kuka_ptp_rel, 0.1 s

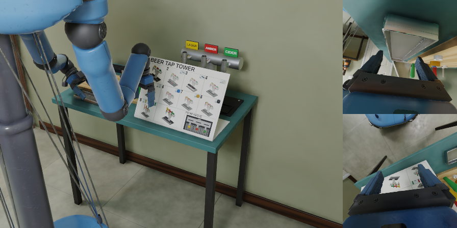R joints -31 17 98 0 -115 31, 461 10 157, 0 0 -100, 0 100 0, 94. L joints 50 28 45 40 -103 -126, 445 432 42, 20 -74 -64, 96 27 0, 88. Torso joints 712. Base. Camera -498 -1180 969, 59 63 -50, 72 -69 -1

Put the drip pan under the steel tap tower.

L: PTP_REL {A1 0.06, A2 1.02, A3 -3.07, A4 -0.15, A5 1.37, A6 -1.32}
L: GRIP(48.0)
